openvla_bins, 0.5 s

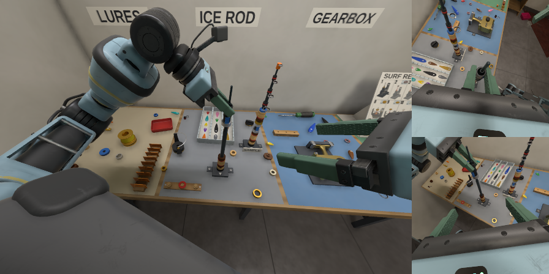R 169 10 229, -44 -2 90, 82 -41 40, 110. L 57 -73 353, 68 50 53, 2 71 -70, 19. Base. Head 26 46. Camera 504, 0 -70 -72

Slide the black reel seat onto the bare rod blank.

128 128 128 128 128 128 254 128 135 136 128 128 128 35 128 128 128 128 128
